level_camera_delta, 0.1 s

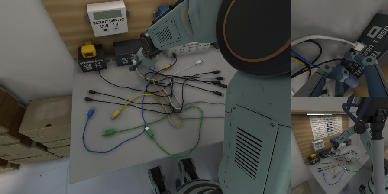R -2 488 526, -13 87 48, -21 -50 84, 31, tips 0 28 102, 19 11 146, -18 10 146. Base. Head -15 56. Camera 1371, 0 83 56, 100 0 0

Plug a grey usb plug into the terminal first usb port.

R521483478497508501500t500500500i499499500m500500500 B500500500
